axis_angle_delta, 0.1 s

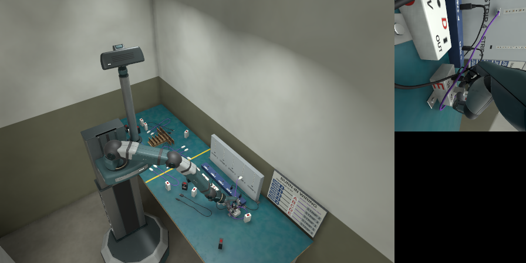R 559 558 36, 71 8 -70, -1 99 10, 4, tips 14 34 106, 18 60 109, 7 45 63. Base. Camera 1263 -281 1617, -62 44 -65, 57 82 1

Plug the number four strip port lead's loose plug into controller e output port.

position: 0.0 -0.2 -1.0; rotation: -0.83 0.51 0.22 0.4; gripper: 0.0; thumb: 0.7 2.7 -1.8; index: 0.7 -2.7 -2.2; middle: 0.0 0.0 0.0
base: 0.0 0.0 0.0
